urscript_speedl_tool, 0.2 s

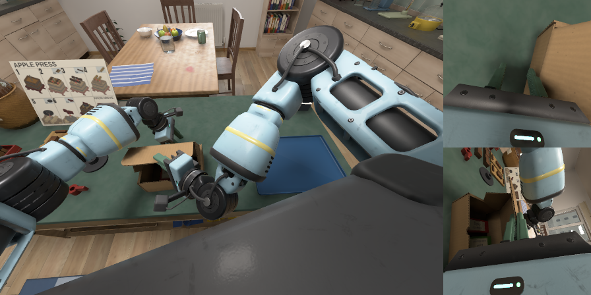R -173 351 216, -80 17 58, -3 -97 25, 2. L -180 500 396, 34 93 10, 12 7 -99, 45. Base. Head -19 54. Camera 576, 0 81 59, 100 0 0

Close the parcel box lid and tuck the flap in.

speedl(in_tool([-0.012, -0.037, 0.008, -0.48, 0.01, -0.48]), a=5) # right
rq_move(250) # right
speedl(in_tool([-0.001, 0.003, -0.001, 0.00, 0.00, 0.00]), a=5) # left
rq_move(151) # left
set_base([0.000, 0.000, 0.00])
set_head([0.00, 0.00])
